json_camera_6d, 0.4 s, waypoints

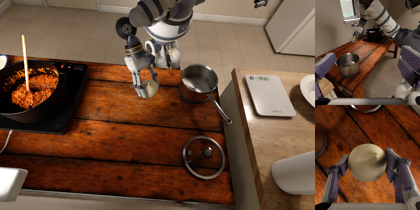R -33 -68 645, 30 80 53, -68 57 -47, 70. L 403 -487 737, -87 44 -22, -49 -73 48, 120. Camera 696, 5 -50 -87
{"right": {"position": [-0.033, -0.068, 0.645], "rotation": [0.669, 0.217, -0.711, -0.679, 0.567, -0.466], "gripper": 0.070}, "left": {"position": [0.403, -0.487, 0.737], "rotation": [-0.048, -0.525, -0.850, -0.487, -0.731, 0.478], "gripper": 0.120}}

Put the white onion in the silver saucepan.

{"right": {"position": [0.062, -0.105, 0.670], "rotation": [0.872, -0.028, -0.489, -0.282, 0.787, -0.549], "gripper": 0.061}, "left": {"position": [0.403, -0.487, 0.737], "rotation": [-0.047, -0.525, -0.850, -0.487, -0.730, 0.478], "gripper": 0.120}}
